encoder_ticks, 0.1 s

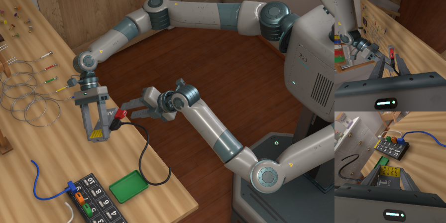R joints 74 58 -75 68 -51 61 -20, 748 -384 117, 35 71 -61, 40 -70 -59, 70. L joints 70 -11 -65 83 -134 67 -60, 628 -354 192, 37 -68 -63, -42 48 -77, 40. Torso joints 596. Camera 1209 586 1614, -38 -48 -79, -78 63 -1
2885,2708,1196,2825,1465,2741,1818,70,2842,1928,1313,2997,521,2808,1363,40,596

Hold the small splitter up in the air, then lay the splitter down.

2876,2727,1181,2889,1388,2668,1784,59,2809,1937,1335,3035,488,2836,1470,40,596
